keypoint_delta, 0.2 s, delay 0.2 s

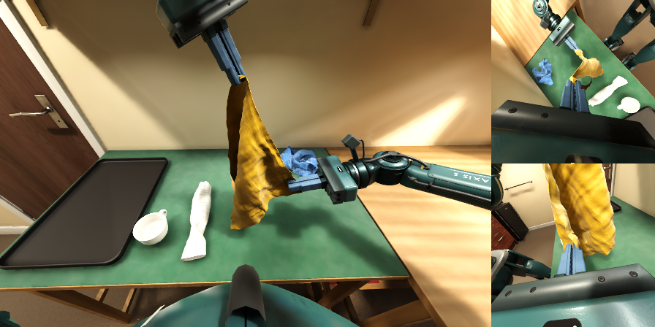R 116 307 281, -96 28 0, 0 1 100, 2. L -15 69 314, 45 89 0, -74 38 -55, 2. Base. Head 0 40. Camera 1310, 0 64 77, 100 0 0

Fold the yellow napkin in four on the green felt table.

R527449510516544505516544496 L489503503503499500493504501
